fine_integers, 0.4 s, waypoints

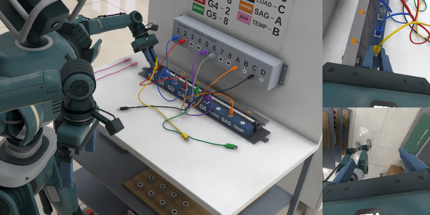R 312 -366 412, 0 0 -100, 0 -100 0, 110. L 220 690 82, 59 -35 -72, -52 -86 0, 15. Base. Camera 611 -1077 1090, -16 81 -56, 97 25 8
31156,-36584,41174,31414,17,5,11000,21981,69019,8243,26484,-7374,10620,1486,0,0,0

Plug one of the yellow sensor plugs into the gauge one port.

31176,-36598,41166,31413,18,4,11000,21966,69019,7549,26486,-7360,10616,0,-32,43,-6
